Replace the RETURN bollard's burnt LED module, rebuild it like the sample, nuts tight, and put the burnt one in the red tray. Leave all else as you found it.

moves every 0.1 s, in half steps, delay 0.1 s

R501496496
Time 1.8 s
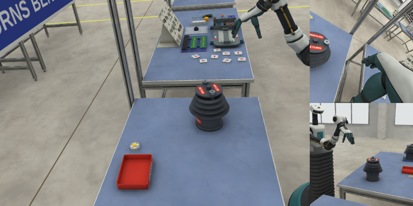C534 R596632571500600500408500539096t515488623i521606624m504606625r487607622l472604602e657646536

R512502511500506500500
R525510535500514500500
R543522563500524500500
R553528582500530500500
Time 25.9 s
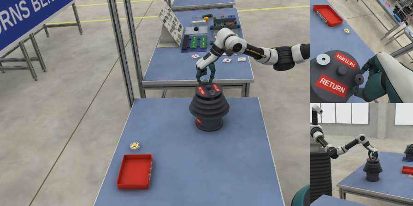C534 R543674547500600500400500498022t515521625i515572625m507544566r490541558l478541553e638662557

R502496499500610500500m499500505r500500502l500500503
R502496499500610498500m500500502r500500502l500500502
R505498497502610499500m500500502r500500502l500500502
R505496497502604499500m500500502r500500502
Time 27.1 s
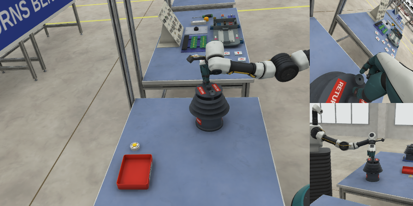C534 R543674547500600500488500599023t515520625i515573625m506544574r490540566l479540559e623651519

Rt500506500
Rt500506500i500495500
Rt500505500i500495500
Rt500501500i500495500
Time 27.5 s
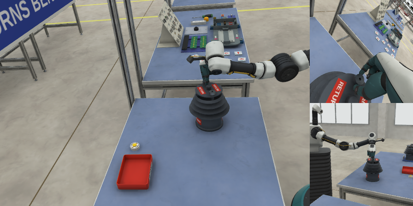C534 R543674547500600500487500599014t515527625i515568625m506544574r490540566l479540559e623651519

Rt501505499i501495499
Rt501511497i502490497m500500497r500500498l500500498
R504496499502498500500t501516495i502486496r500500497
R502496499500474500500m500500497l501500497
R502496499500440500500t501516495i502486496m500500497r500500497
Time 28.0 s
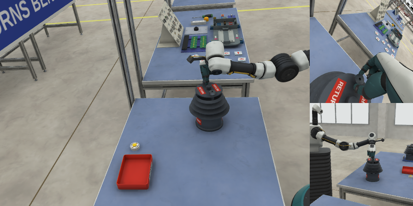C534 R543674547500600500482500598011t515529624i515567625m506544571r490540563l479540557e624653520

R504496501500414500500t501515496i502485496m500500497r500500497l501501498
R503494503500400502500m500500497l500500498
R503494503500394502500m500500497r500500497l500500498
R502494500500388500500
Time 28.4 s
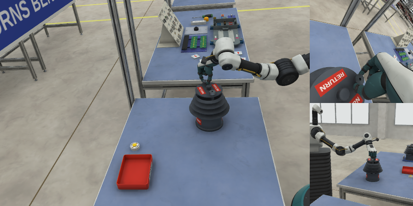C534 R543674547500600500427500569011t517529625i515565625m506544567r490540560l479540554e631665535

R502496500500388500500m500500497r500501497l500501498
R502496500498388500500
R504494501498390500500t498516495m500500497l500501498
R504494501498392500500m500501498r499501498
